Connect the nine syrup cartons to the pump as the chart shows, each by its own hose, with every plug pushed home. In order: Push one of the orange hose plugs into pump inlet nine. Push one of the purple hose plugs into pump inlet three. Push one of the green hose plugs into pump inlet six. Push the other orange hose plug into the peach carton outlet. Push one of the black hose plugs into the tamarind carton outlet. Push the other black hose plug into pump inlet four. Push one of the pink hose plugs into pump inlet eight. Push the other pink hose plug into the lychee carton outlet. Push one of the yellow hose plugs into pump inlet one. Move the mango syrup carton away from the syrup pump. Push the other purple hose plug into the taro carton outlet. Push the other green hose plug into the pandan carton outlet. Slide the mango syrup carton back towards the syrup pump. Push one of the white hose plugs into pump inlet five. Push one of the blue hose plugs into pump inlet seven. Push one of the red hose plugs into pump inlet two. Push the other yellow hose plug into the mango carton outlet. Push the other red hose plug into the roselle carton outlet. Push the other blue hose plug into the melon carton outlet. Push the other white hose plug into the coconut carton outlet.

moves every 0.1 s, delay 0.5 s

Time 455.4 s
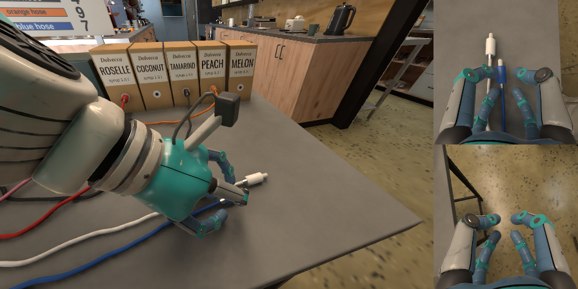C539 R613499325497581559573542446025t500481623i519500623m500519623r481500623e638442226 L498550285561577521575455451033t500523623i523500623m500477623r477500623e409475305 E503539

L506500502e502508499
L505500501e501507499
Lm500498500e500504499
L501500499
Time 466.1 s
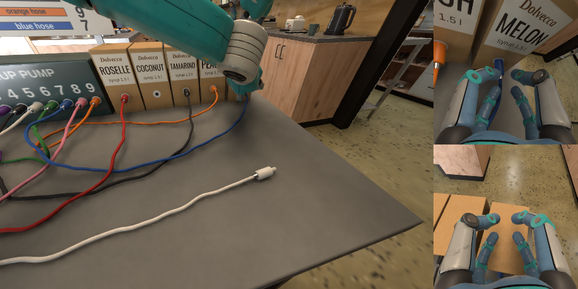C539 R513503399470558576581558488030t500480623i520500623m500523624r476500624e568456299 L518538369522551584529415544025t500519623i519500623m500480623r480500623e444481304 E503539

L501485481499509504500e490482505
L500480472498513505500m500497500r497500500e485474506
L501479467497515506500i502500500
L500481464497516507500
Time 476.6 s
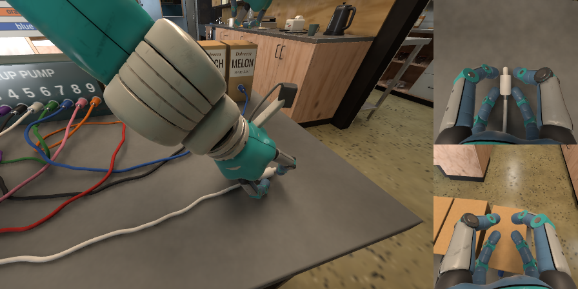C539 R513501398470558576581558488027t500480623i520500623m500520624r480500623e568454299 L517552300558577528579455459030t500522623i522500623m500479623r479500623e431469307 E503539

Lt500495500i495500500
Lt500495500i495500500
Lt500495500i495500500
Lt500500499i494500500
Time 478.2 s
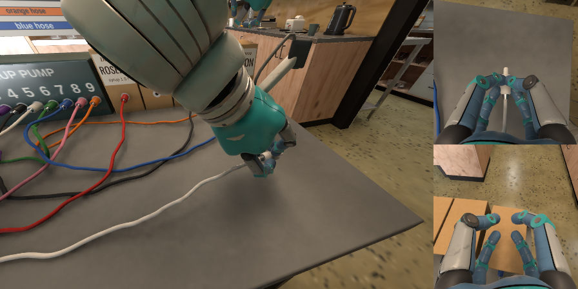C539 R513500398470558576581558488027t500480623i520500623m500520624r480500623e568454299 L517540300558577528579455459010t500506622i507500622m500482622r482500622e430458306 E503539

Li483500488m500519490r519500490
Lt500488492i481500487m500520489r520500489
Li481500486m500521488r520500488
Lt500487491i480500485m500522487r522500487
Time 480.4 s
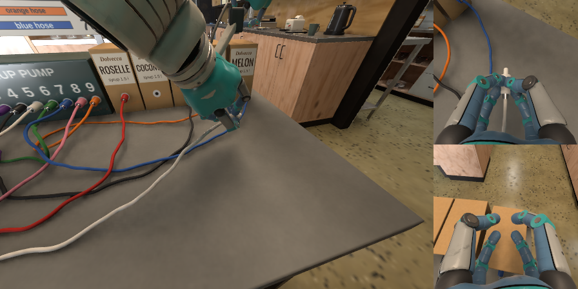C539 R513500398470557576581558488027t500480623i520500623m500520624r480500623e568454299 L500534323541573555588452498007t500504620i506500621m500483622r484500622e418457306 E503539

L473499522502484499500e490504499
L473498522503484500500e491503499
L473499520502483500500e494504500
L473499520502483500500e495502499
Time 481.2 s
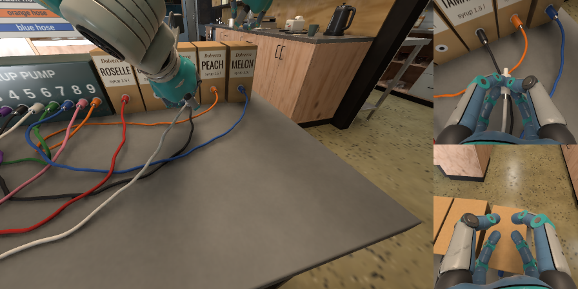C539 R513501398470558576581558488027t500480623i520500623m500520624r480500623e568454299 L478536343512569572579449535007t500504620i506500621m500483622r484500622e410461305 E503539

L479502505502484500500
L484505495502486500500
L490509495501490501500
L492513507500495501500
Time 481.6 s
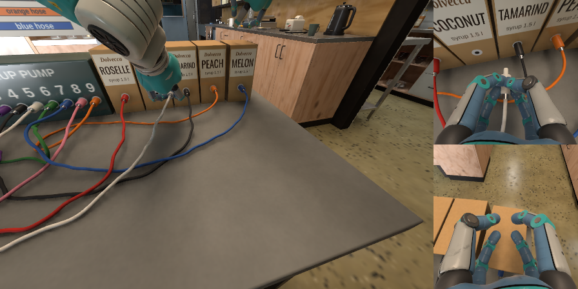C539 R513500398470558576581558488027t500480623i520500623m500520624r480500623e568454299 L464535353491566575565447555007t500504620i506500621m500483622r484500622e407462304 E503539

L494512512
hold
L500500500
hold
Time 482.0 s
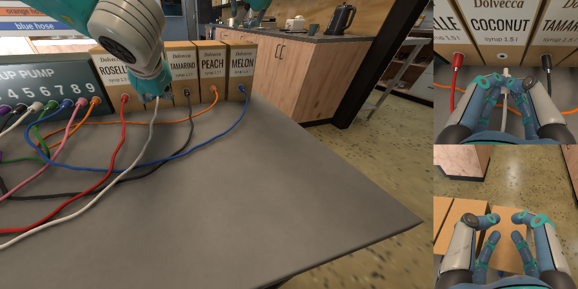C539 R513501398470558576581558488027t500480623i520500623m500520624r480500623e568454299 L457537353477564573554446565007t500504620i506500621m500483622r484500622e407465305 E503539

hold
L498498505501502500500
L496498509502503500500
L496499509502503500500
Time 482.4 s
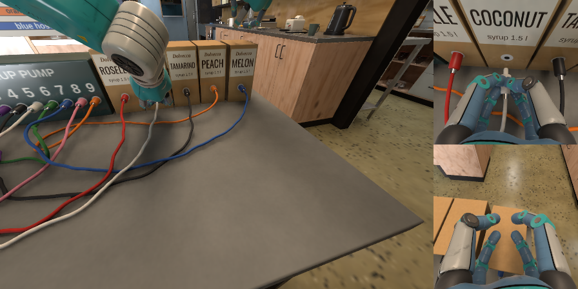C539 R513501398470558576581558488027t500480623i520500623m500520624r480500623e568454299 L455542357474564572552446566007t500503620i506500621m500483622r484500622e408468305 E503539

L497499508
L498498507
L498498506
hold
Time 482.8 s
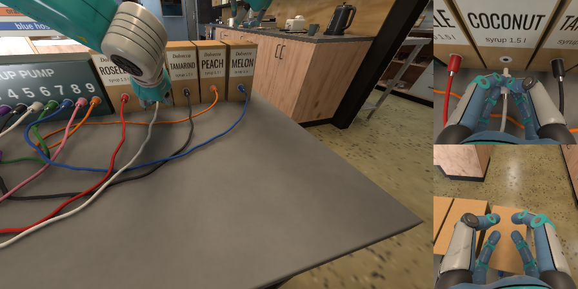C539 R513501398470558576581558488027t500480623i520500623m500520624r480500623e568454299 L454541359476563574554445564007t500503620i506500621m500483622r484500622e407468305 E503539

L500498501501500500500
hold
L500498500t500482487i472500476m500530479r529500480
Lt500479482i468500468m500535472r534500473
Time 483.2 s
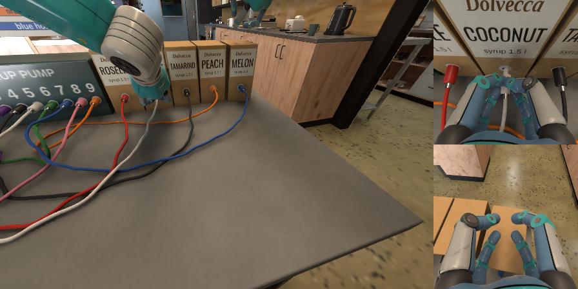C539 R513501398470558576581558488027t500480623i520500623m500520624r480500623e568454299 L453542362477563575555445563007t500503620i506500621m500483622r484500622e406469304 E503539

L499498504t500477479i465500464m500537468r536500469
L498498508e501497500
L497498511t500478480m500537469
L496498512
L496498511
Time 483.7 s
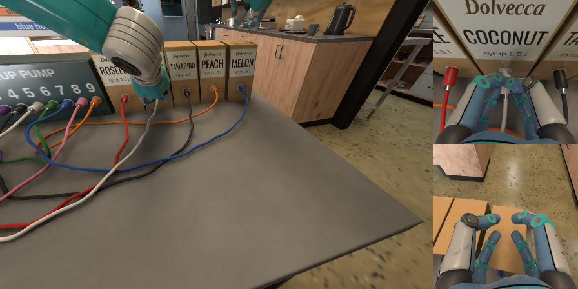C539 R513501398470558576581558488027t500480623i520500623m500520624r480500623e568454299 L453542363477562575555445563006t500503620i506500621m500483622r484500621e406469305 E503539

Lr536500469
hold
hold
L496498511
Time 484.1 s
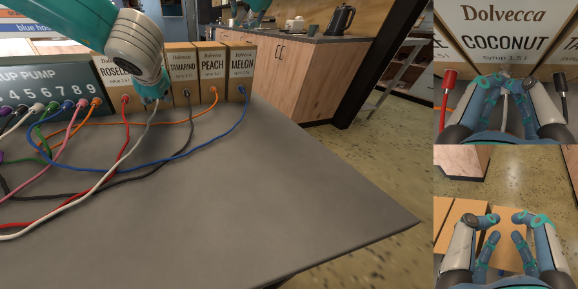C539 R513501398470557576581558488027t500480623i520500623m500520624r480500623e568454299 L453542365477563575555445563005t500502619i506500621m500483621r484500621e407469305 E503539

L496498513
hold
L496498511
hold
hold
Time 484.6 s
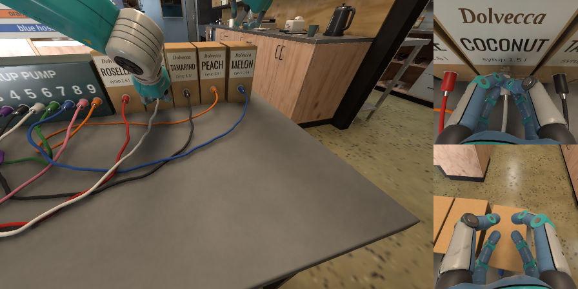C539 R513501398470557576581558488027t500480623i520500623m500520624r480500623e568454299 L452542365478563574555445563005t500502619i506500621m500483621r484500621e407469305 E503539

L497498508t500488491i479500484m500522487r521500487
L498498506t500499500i499500500m500501500r501500500
L498498505t500502500i501500500m500499500r499500500
L498498503t500503500i502500500m500499500r498500500
L500499499t500503499i502500499m500498500r497500500
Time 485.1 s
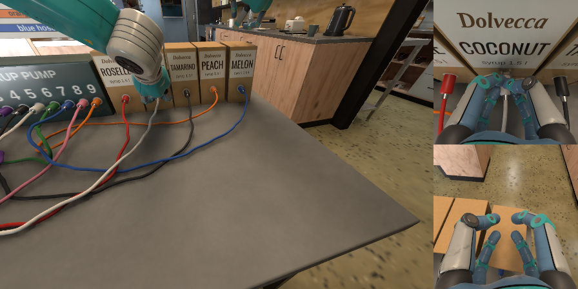C539 R513501398470557576581558488027t500480623i520500623m500520624r480500623e568454299 L452542366478563574555445563005t500502619i506500621m500483621r484500621e407469305 E503539

L500498498t500508501i508500500m500497500r495500500
L501498495t500510502i509500501m500495500r494500501
L502498492t500509503i508500502
R500498499 L503496487t500506502m500499501r499500501
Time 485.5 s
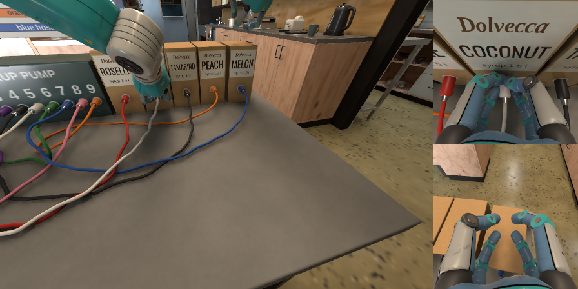C539 R513501398470558576581558488027t500480623i520500623m500520624r480500623e568454299 L452542366477562575555445563011t500505620i508500622m500480622r482500622e407469305 E503539

L505492482t500504501i503500501m500503501r503500501
L506485477m500505501r505500501
L506481475m500505500r504500500e500485500
L504487483e500490500
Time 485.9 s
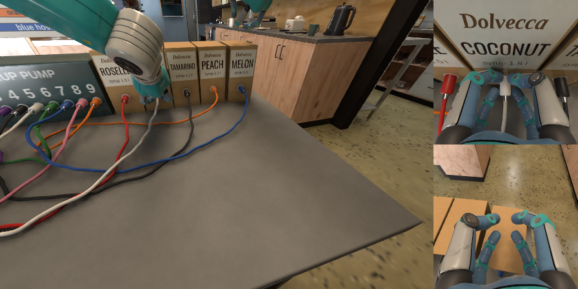C539 R513501398470558576581558488027t500480623i520500623m500520624r480500623e568454299 L452542365477562575555445563026t500515622i516500622m500475622r477500622e407469304 E503539

hold
L500498499
hold
L501497499t500505500i505500500m500496500r496500500
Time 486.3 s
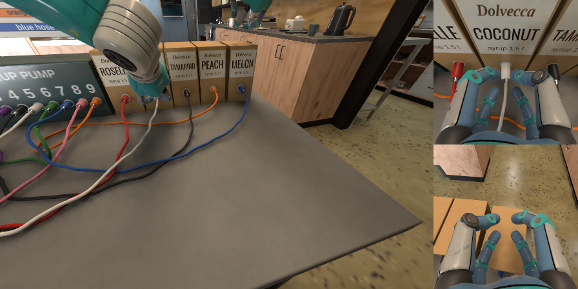C539 R513501399470558576581558488027t500480623i520500623m500520624r480500623e568454299 L454538357477562575555444562027t500519623i519500623m500478623r479500623e406467304 E503539

L501488499t500508500i507500500m500493500r493500500
L500476499
L499466499i504500500
L500461499
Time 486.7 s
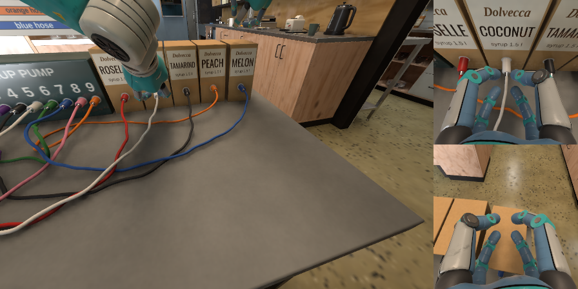C539 R513500398470558576581558488027t500480623i520500623m500520624r480500623e568454299 L455535354477562575555445563025t500519623i519500623m500480623r480500623e406463304 E503539

L500464499
L500472499e498480496
L500484499e500489498
L500494499e499496499
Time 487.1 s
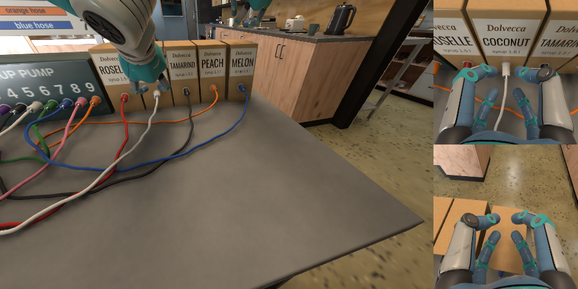C539 R513500398470558576581558488027t500480623i520500623m500520624r480500623e568454299 L455528354477562575555445563038t500526623i525500623m500474623r475500623e405460304 E503539

hold
hold
E502499
E518490
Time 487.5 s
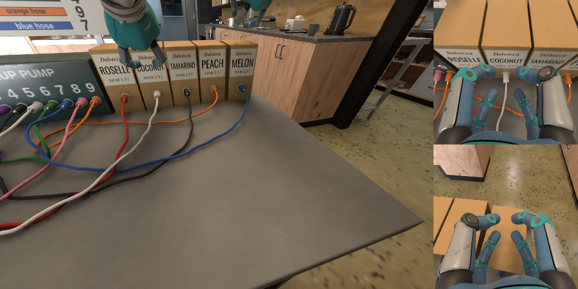C539 R513501399470557576581558488027t500480623i520500623m500520624r480500623e568454299 L455515354477562575555445562040t500527623i526500623m500473623r474500623e402451302 E503539

E548476
E580460
E600451
E601450
E582460
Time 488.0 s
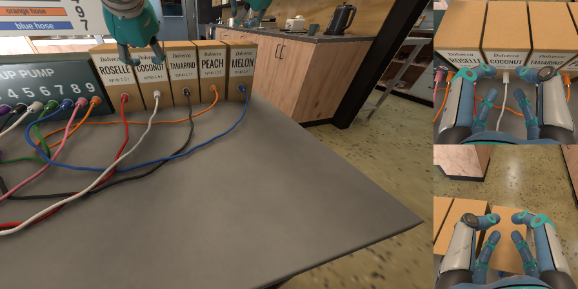C539 R513500398470558576581558488027t500480623i520500623m500520624r480500623e568454299 L455515354477562575555445562040t500527623i526500623m500473623r474500623e403450302 E503539

hold
L500498499
hold
hold
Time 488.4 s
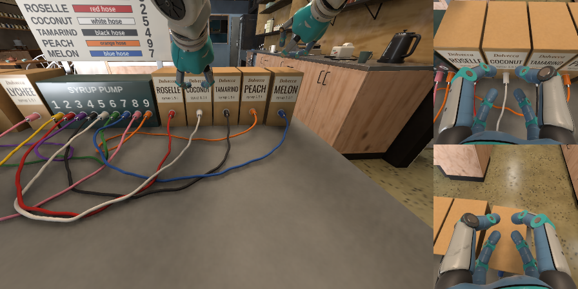C531 R558503386493558581574558466027t500480623i520500623m500520624r480500623e583456275 L490517360499562578570445545040t500527623i526500623m500473623r474500623e425453323 E519531

hold
hold
hold
E505499
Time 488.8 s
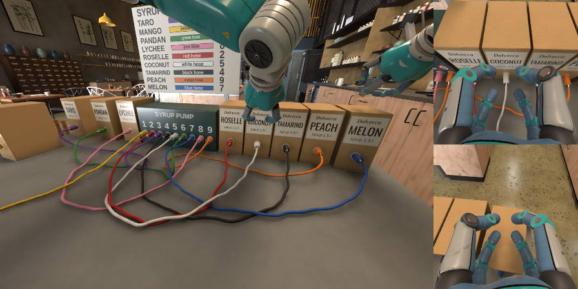C523 R598505362515558580562558447027t500480623i520500623m500520624r480500623e592459248 L526520355520562576580445524040t500527623i526500623m500473623r474500623e453455338 E535523

E524499
E553500
E578500
E585500
E570500
hold
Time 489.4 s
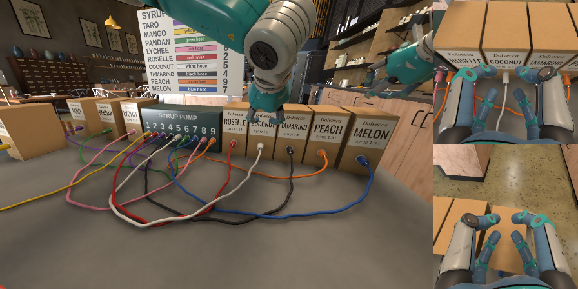C523 R601506360517558580561558446027t500480623i520500623m500520624r480500623e592459246 L528520355522562575580445522040t500527623i526500623m500473623r474500623e455455339 E536523

hold
hold
hold
hold
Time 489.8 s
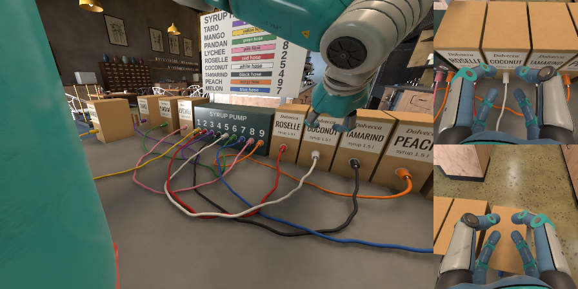C523 R638506317543558570539558428027t500480623i520500623m500520624r480500623e592459213 L568520336546562563583445494040t500527623i526500623m500473623r474500623e494455346 E556523

hold
hold
hold
hold
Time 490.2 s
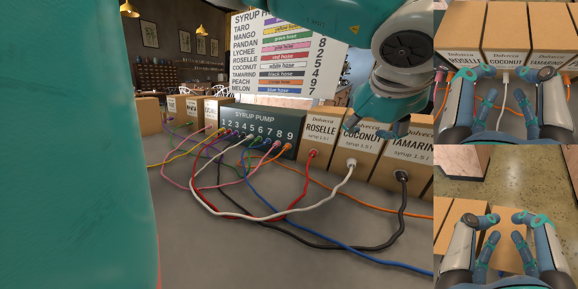C523 R644506307547558567534558426027t500480623i520500623m500520624r480500623e590459206 L575520331550562560582445489040t500527623i526500623m500473623r474500623e502455346 E560523

hold
hold
hold
hold
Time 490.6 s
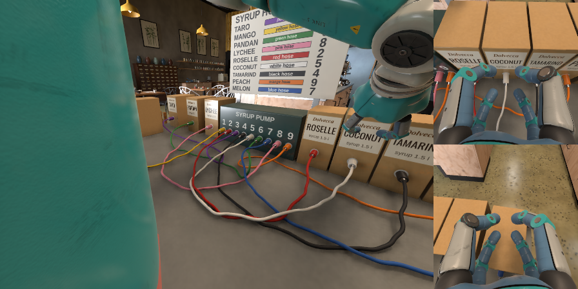C523 R644506307547558567534558426027t500480623i520500623m500520624r480500623e590459206 L575520331550562560582445488040t500527623i526500623m500473623r474500623e502455346 E560523

hold
hold
